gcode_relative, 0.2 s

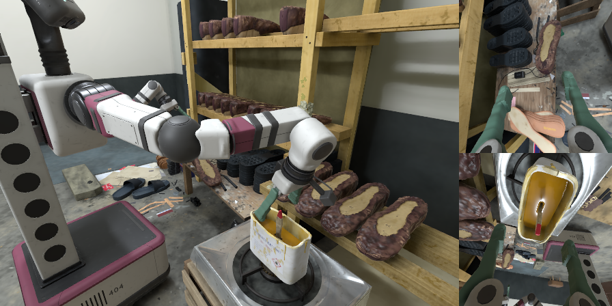R 311 -591 195, 7 37 -93, -98 18 0, 100. L 556 169 204, 22 -61 -76, -97 -4 -24, 90. Camera -128 -866 558, 65 65 -40, 70 -71 -2

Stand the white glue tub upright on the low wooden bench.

T1 G91 G1 X-0.1 Y-0.1 Z-3.9
T2 G91 G1 X0.0 Y0.0 Z-3.3
